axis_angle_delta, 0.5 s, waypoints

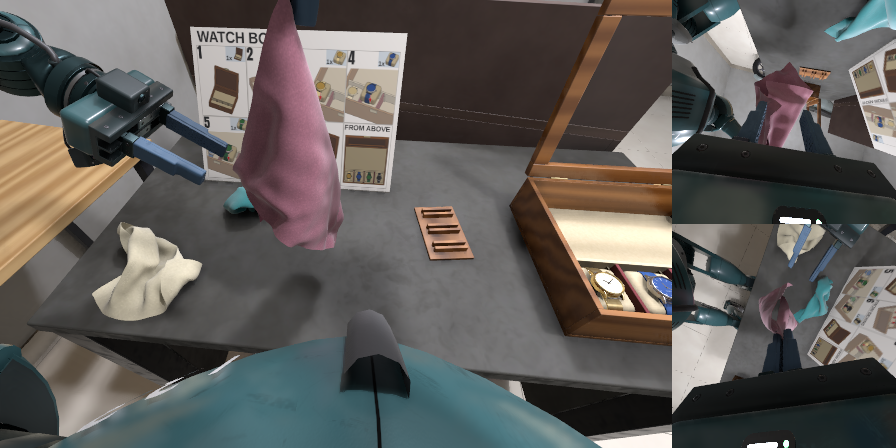R 384 64 374, -6 22 -97, 80 60 9, 2. L 380 196 218, -9 -86 -50, 100 -9 -2, 47. Base. Head 6 49. Camera 107 8 429, 66 7 -75, 10 -100 0

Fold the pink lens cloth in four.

right position: 1.1 0.1 -0.5; rotation: -0.02 -0.14 0.99 12.8; gripper: 0.0
left position: 0.2 -0.2 -0.1; rotation: -0.39 -0.05 -0.92 5.0; gripper: 5.1
base: 0.0 0.0 0.0
head: 0.1 0.0
